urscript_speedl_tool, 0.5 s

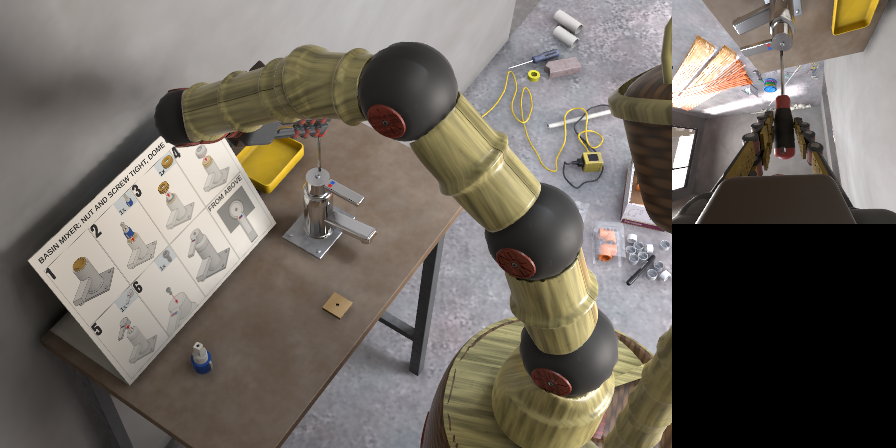R -42 1157 1054, 63 56 54, -65 1 76, 32. Base. Camera 1493, 0 81 58, 100 0 0

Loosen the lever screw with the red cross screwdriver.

speedl(in_tool([0.030, 0.007, 0.010, 0.00, 0.00, 0.00]), a=5)
rq_move(213)
set_base([0.000, 0.000, 0.000])
